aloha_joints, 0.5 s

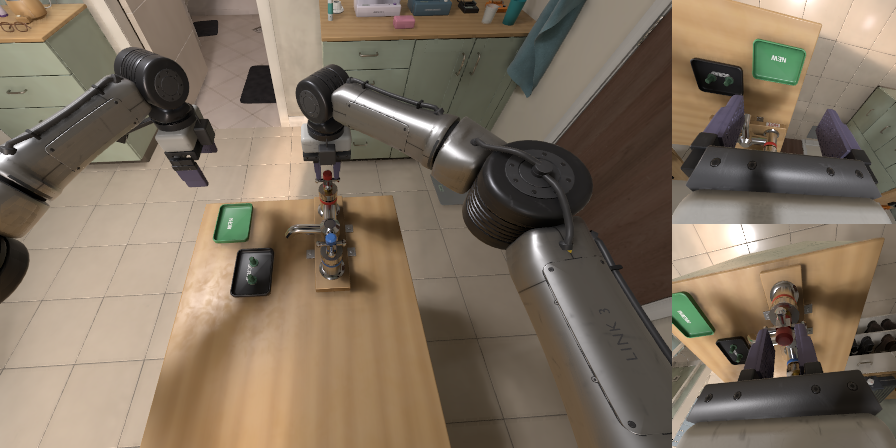R joints 97 4 -99 52 100 -88 47, 659 -12 172, 0 0 -100, 1 -100 0, 28. L joints 94 32 -86 67 91 -97 -55, 656 248 208, 0 0 -100, 100 1 0, 90. Torso joints 305. Base. Camera 231 -4 592, 56 -4 -83, -6 -100 0
[1.644, 0.560, -1.500, 1.163, 1.587, -1.694, -0.959, 0.95, 1.689, 0.068, -1.724, 0.901, 1.752, -1.528, 0.813, 0.30, 0.305, 0.000, 0.000, 0.000]

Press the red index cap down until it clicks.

[1.644, 0.560, -1.500, 1.163, 1.587, -1.694, -0.959, 0.95, 1.673, 0.070, -1.726, 0.905, 1.741, -1.516, 0.817, 0.00, 0.305, 0.000, 0.000, 0.000]
